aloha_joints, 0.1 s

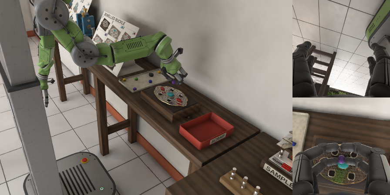R joints 11 -26 45 77 35 -79 88, 527 -232 901, 52 11 -85, 19 -98 0, 2, tips 18 -11 128, 18 7 127, -18 15 130, -18 -15 131. L joints 90 -3 17 24 134 44 -148, -7 440 592, -34 8 -94, 24 -96 -17, 126, tips 18 74 147, 18 -74 147, -18 -74 147, -18 74 147. Torso joints 829. Base. Camera -211 -1054 1478, 48 70 -53, 84 -55 3
[1.576, -0.057, 0.292, 0.418, 2.346, 0.759, -2.591, 1.00, 0.018, 0.074, 0.147, 0.018, -0.074, 0.147, -0.018, -0.074, 0.147, -0.018, 0.074, 0.147, 0.192, -0.460, 0.789, 1.349, 0.612, -1.370, 1.539, 0.02, 0.018, -0.011, 0.128, 0.018, 0.007, 0.127, -0.018, 0.015, 0.130, -0.018, -0.015, 0.131, 0.829, 0.000, 0.000, 0.000]

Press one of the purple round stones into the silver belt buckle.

[1.576, -0.057, 0.291, 0.418, 2.346, 0.760, -2.590, 1.00, 0.018, 0.074, 0.147, 0.018, -0.074, 0.147, -0.018, -0.074, 0.147, -0.018, 0.074, 0.147, 0.260, -0.380, 0.744, 1.268, 0.603, -1.320, 1.488, 0.02, 0.018, -0.012, 0.128, 0.018, 0.006, 0.127, -0.018, 0.007, 0.126, -0.018, -0.007, 0.127, 0.829, 0.000, 0.000, 0.000]
